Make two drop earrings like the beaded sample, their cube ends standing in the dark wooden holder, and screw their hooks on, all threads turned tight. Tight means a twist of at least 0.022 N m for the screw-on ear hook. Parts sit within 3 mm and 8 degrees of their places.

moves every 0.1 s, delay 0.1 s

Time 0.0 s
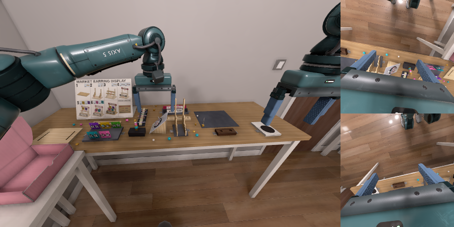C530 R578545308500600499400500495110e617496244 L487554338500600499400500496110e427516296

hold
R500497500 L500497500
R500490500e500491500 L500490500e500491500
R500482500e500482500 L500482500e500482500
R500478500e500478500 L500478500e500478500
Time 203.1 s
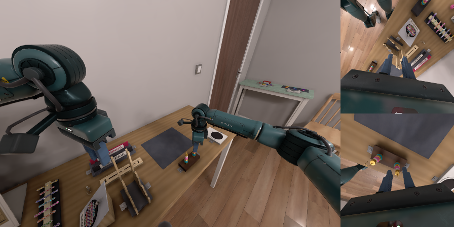C531 R532613353500600500517500599028e589558304 L456561298500600500410500543025e385524282

R500500500500447499500
R500500501500448499500
R499500501500448500500
R500500500500448500500
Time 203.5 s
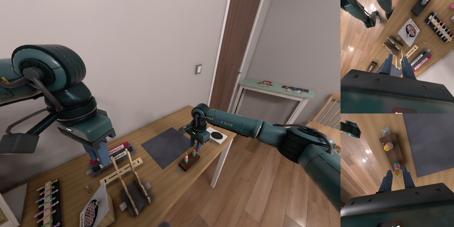C531 R532612354500600500434500575028e589556305 L456561298500600500410500543025e385524282

R500500500500448500500
R500500500500448500500
R500500500500448500500
R500500500500448499500
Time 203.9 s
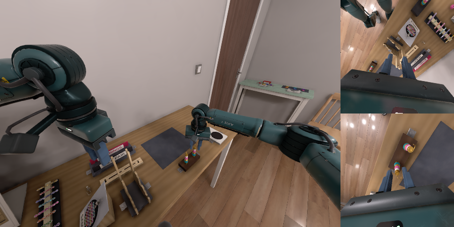C531 R532613354500600500400500507028e589555305 L456561298500600500410500543025e385524282

R499500500500447499500
R499500500500451500500
R500500500500470500500
R501500500500490500500
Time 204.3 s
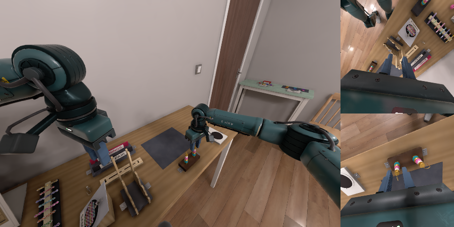C531 R531613354500600500421500438028e589554305 L456561298500600500410500543025e385524282

hold
hold
R500500500500500500481
hold
hold
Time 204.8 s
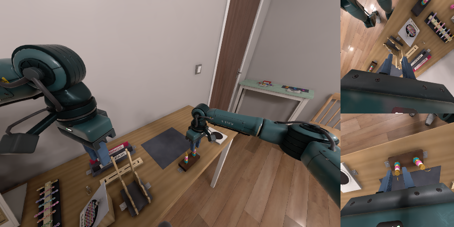C531 R532613354500600500424500435026e589554305 L456561298500600500410500543025e385524282

hold
hold
hold
R500500500500504500497
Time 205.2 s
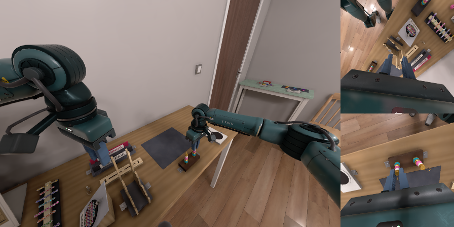C531 R532613354500600500424500435011e589554305 L456561298500600500410500543025e385524282

R500500500500522500497
R500500500500541500497
R500500500500550500497
R500500500500552500497
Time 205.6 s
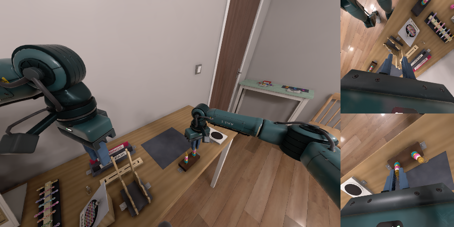C531 R532613354500600500404500472011e589554305 L456561298500600500410500543025e385524282

R500500500500552501497
R500500500500553501497
R500500499500553500497
R500500500500552500497
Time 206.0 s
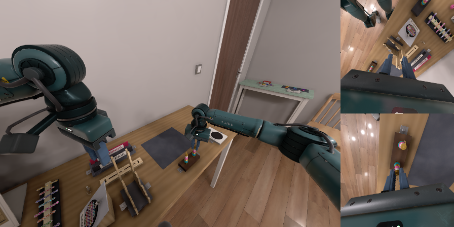C531 R532613354500600500413500549011e589556305 L456561298500600500410500543025e385524282

R500500500500552501497
R500500500500552501497
R500500500500552500504
R500500500500552500500
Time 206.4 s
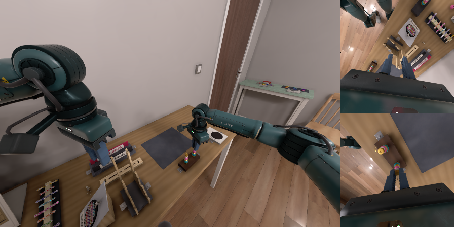C531 R532613354500600500472500596011e589557305 L456561298500600500410500543025e385524282

R500500500500553500500
R500500500500551500500
R500500500500538500500
R500500500501524500500
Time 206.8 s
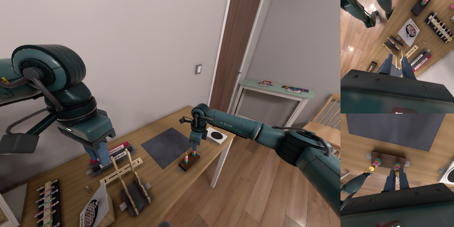C531 R532613353500600499546500589011e588559304 L456561298500600500410500543025e385524282

R500500500501518500500
R500500500500517500500
R500500500500517500500
R500500500500520500500
